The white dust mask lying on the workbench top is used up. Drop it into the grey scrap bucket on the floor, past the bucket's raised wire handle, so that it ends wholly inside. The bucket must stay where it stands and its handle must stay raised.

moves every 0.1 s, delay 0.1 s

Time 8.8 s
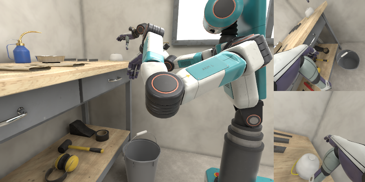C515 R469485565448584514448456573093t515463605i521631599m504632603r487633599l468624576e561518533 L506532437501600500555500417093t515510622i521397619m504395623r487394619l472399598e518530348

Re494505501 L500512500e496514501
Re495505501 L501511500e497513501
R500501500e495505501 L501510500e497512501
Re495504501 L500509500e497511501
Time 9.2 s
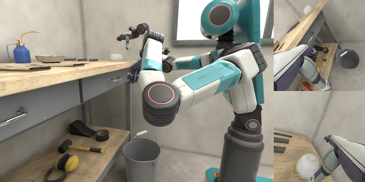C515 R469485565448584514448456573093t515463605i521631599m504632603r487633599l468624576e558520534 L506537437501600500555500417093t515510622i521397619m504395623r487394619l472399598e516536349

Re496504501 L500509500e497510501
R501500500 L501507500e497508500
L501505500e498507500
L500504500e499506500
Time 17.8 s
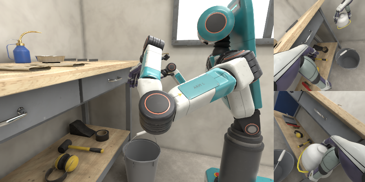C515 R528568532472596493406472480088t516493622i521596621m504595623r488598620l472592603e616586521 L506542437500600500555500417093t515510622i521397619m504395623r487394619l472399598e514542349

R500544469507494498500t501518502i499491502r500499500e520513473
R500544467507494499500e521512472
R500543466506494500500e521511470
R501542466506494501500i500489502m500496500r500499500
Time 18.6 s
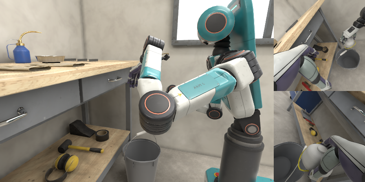C515 R528607503472596509412478458083t515495623i521595622m504592623r488596620l472590604e635595496 L506542437500600500555500417093t515510622i521397619m504395623r487394619l472399598e514542349

R505538460507495505500e524497480
R505537459507495506500e524495486
R506536459507495506500e521494491
R507532460506496507500e517494489
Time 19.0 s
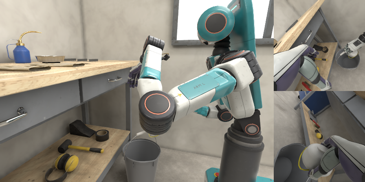C515 R530625486465592517417478449081t516497623i521595622m504592624r488595620l472589604e646595486 L506542437500600500555500417093t515510622i521397619m504395623r487394619l472399598e514542349

R507529463506497507500e514495491
R506525467505497507500e510497493
R506521472504497506500e507498495
R505516477503498505500e504498493
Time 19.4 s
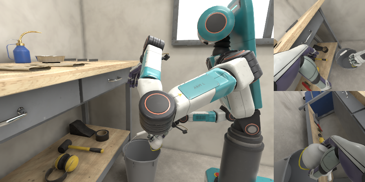C515 R532638470455586524422475443080t516498623i521594622m504592624r488595620l472589604e652592481 L506542437500600500555500417093t515510622i521397619m504395623r487394619l472399598e514542349

R504512482502498504500e503499491
R502507490e502500493
Re500500498
R500499500t502513501i499491502m500498500r500499500
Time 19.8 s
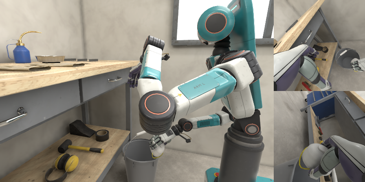C515 R534643462449582525425472440079t516499623i521594622m504591624r488595620l472589604e653592478 L506542437500600500555500417093t515510622i521397619m504395623r487394619l472399598e514542349

hold
R500500502t502514501m500497500l500499501
R496502508t501515500i500491501r500499500
R492504514i500490501
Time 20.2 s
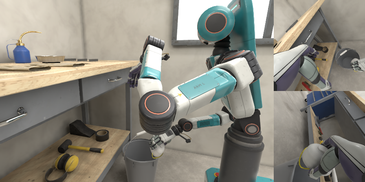C515 R534643462449583525425472440078t516499623i521593622m504590624r488594620l472589604e653592478 L506542437500600500555500417093t515510622i521397619m504395623r487394619l472399598e514542349

R489507520r500499500
R486509525t500517499i500488501m500496499r500499500l500497501
R483515528
R482520529t500518499i500488501m500495499r500498500l500497501
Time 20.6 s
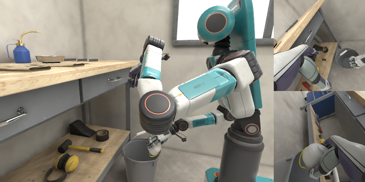C515 R529646470450583525425472440075t516500623i521591622m504589624r488593620l472588605e648593486 L506542437500600500555500417093t515510622i521397619m504395623r487394619l472399598e514542349

R485525524
R488528518
R490527513
R492524511
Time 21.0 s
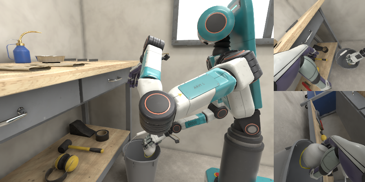C515 R522657481450583525425472440073t515501622i521590622m504588623r488592620l472585606e638594497 L506542437500600500555500417093t515510622i521397619m504395623r487394619l472399598e514542349

R494520509t502516499m500497500r500498500
R495516508
R495513506
R497509504
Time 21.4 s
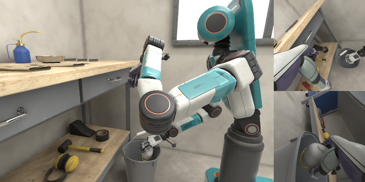C515 R519667485449583525425472440071t516502622i521590622m504588623r488590620l472585606e631594502 L506542437500600500555500417093t515510622i521397619m504395623r487394619l472399598e514542349

R499504502r500498500
hold
hold
hold
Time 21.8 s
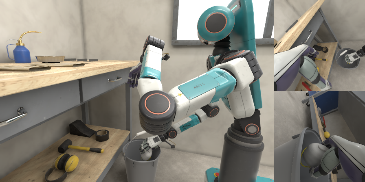C515 R518669487450583525425472440070t516504622i521590622m504587623r488588620l472585606e628594503 L506542437500600500555500417093t515510622i521397619m504395623r487394619l472399598e514542349

R500500500r500498500
Rt501510500i499492501r500499500
Rt500503500i500497500m500499500
Rt500499500i500501500m500501500r500501500
Rr500502500l500501500
Rt500499500i500501500m500502500r500503500l500502500
Rt500499500r500503500
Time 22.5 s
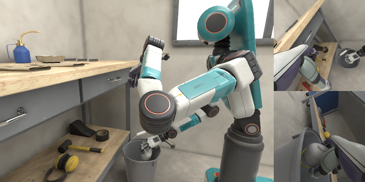C515 R518669487450583525425472440073t516502623i521592622m504588623r488588620l472585606e628594503 L506542437500600500555500417093t515510622i521397619m504395623r487394619l472399598e514542349

Rt500497500i500502500m500503500r500504500l500503499
Rt500494499i500506499m500507500r500507500l500507497
Rt499491499i500510498m500510500r500509500l500508497
Rt499491500m500511500r500510500l500508496
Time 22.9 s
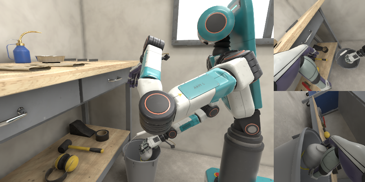C515 R518669487450583525425472440079t516499622i521595622m504592623r488593620l472589604e628594503 L506542437500600500555500417093t515510622i521397619m504395623r487394619l472399598e514542349

Rt499491498i500508497m500511499r500509499l500511495
Rt500493497i500506497m500510498r500510497l500510494
Rt500496498i500504498r500506498
Rt500499500
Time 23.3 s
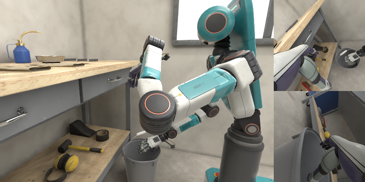C515 R518669487450583525425472440093t515488621i521605618m504605622r488605619l472601598e628594503 L506542437500600500555500417093t515510622i521397619m504395623r487394619l472399598e514542349

R500498499t500499500i500502499m500502499r500502499l500502498
R501494497499500501500t500496498i500505497m500505497r500505497l500505496
R503489494t502492496i500508495m500508495r500508495l500507494
R506483492i500507495r500507496l500505496
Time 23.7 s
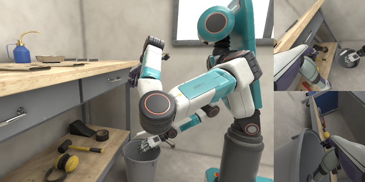C515 R518668486449582524425472440093t515485620i521609617m504610620r488610617l472606595e629594503 L506542437500600500555500417093t515510622i521397619m504395623r487394619l472399598e514542349

R508477489t499496497m500504497l499504497
R510471487r500502499
R512467485l500501499
R515467480t500499500
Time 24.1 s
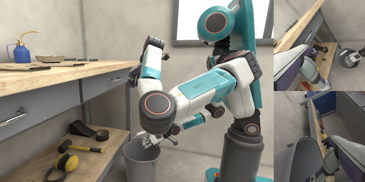C515 R521659481449583524425471440093t515479616i521616612m504617616r488617613l471612591e637594499 L506542437500600500555500417093t515510622i521397619m504395623r487394619l472399598e514542349

R516470476
R516477474
R516484474t500498499i500502499m500502499r500502499l500502498
R515487475t500495498i500505496m500505496r500505496l499505496
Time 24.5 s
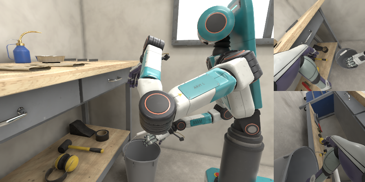C515 R528646471449582524425471440093t515478616i521616612m504617616r488617612l472612590e647593489 L506542437500600500555500417093t515510622i521397619m504395623r487394619l472399598e514542349

R513489477t500491493i500508493m500508493r500506495l498507493
R511491481t500489491i500510491m500510491r500509492l497508491
R509493484t500491491i500510491m500511491r500511490l498507492
R506495491t500495495m500507494r500508493l498504494
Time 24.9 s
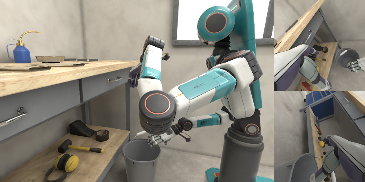C515 R534641461449582524425471440093t515468610i521624605m504625609r488624607l470619583e654592479 L506542437500600500555500417093t515510622i521397619m504395623r487394619l472399598e514542349

R502498497r500504496l499503496
hold
Rt500499499r500501499
hold
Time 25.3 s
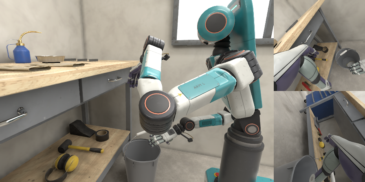C515 R535640459449582524425471440093t515464605i522630599m504632603r487632600l468624577e655591476 L506542437500600500555500417093t515510622i521397619m504395623r487394619l472399598e514542349

hold
hold
hold
hold
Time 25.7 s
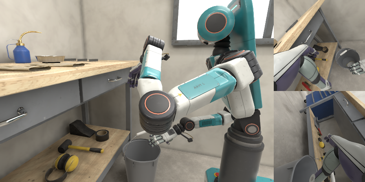C515 R535640459449582524425471440093t515463605i522630599m504632603r487633599l468624576e655591476 L506542437500600500555500417093t515510622i521397619m504395623r487394619l472399598e514542349

hold
hold
hold
hold
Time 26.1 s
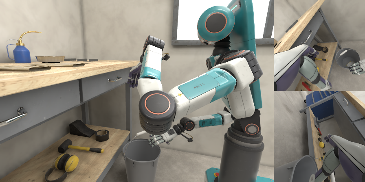C515 R535640459449582524425471440093t515463605i522630599m504632603r487633599l468624576e655591476 L506542437500600500555500417093t515510622i521397619m504395623r487394619l472399598e514542349

done
